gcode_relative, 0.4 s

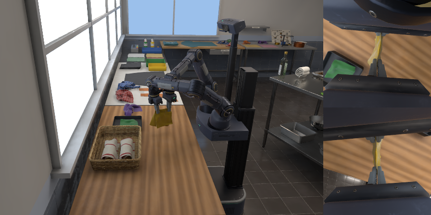R 421 117 169, 2 0 -100, 44 -90 1, 3. L 502 153 171, -17 -9 -98, -44 90 -1, 3. Base. Camera 616 1813 905, -8 -92 -39, -100 8 2

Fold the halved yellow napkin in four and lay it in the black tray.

T1 G91 G1 X10.3 Y-24.9 Z3.0 A0.1 B-0.6 C12.3 S1.6
T2 G91 G1 X-0.6 Y-6.7 Z3.8 A-0.4 B-0.2 C12.1 S3.1
